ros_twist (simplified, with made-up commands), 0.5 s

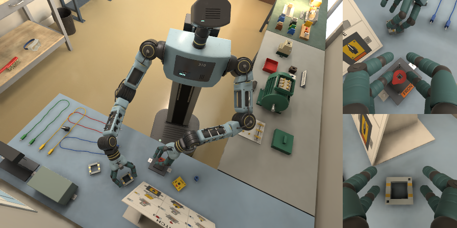R 642 -225 55, 50 51 -70, 72 -70 0, 72, tips 19 -44 131, 19 44 131, -19 44 131, -19 -44 131. L 531 -82 113, 35 -62 -71, -87 -49 0, 19, tips 19 18 131, 19 -17 131, -19 -18 131, -19 18 131. Base. Camera 869 -59 1119, -53 -1 -85, -17 98 10

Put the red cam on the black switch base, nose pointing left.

right_twist: {linear: {x: 0.000, y: 0.000, z: 0.000}, angular: {x: 0.00, y: 0.00, z: 0.00}}
right_gripper: {position: 0.071}
right_thumb: {thumb_x: 0.000, thumb_y: 0.000, thumb_z: 0.000}
right_index: {index_x: 0.000, index_y: 0.000, index_z: 0.000}
right_middle: {middle_x: 0.000, middle_y: 0.000, middle_z: 0.000}
right_ring: {ring_x: 0.000, ring_y: 0.000, ring_z: 0.000}
left_twist: {linear: {x: 0.001, y: 0.001, z: -0.021}, angular: {x: -0.01, y: 0.02, z: 0.00}}
left_gripper: {position: 0.019}
left_thumb: {thumb_x: 0.000, thumb_y: 0.000, thumb_z: 0.000}
left_index: {index_x: 0.000, index_y: 0.000, index_z: 0.000}
left_middle: {middle_x: 0.000, middle_y: 0.003, middle_z: -0.001}
left_ring: {ring_x: 0.000, ring_y: -0.002, ring_z: -0.001}
cmd_vel: {linear: {x: 0.000, y: 0.000}, angular: {z: 0.000}}
